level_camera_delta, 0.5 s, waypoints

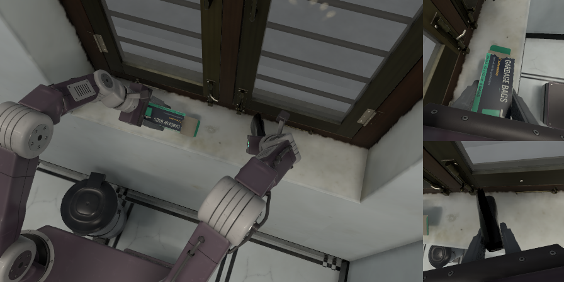R 145 976 431, -6 88 46, 100 8 -4, 29. L -150 989 522, 50 86 12, -29 30 -91, 56. Camera 1073, 0 91 41, 100 0 0

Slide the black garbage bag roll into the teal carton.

R431492515492434507496 L499500499500501501494
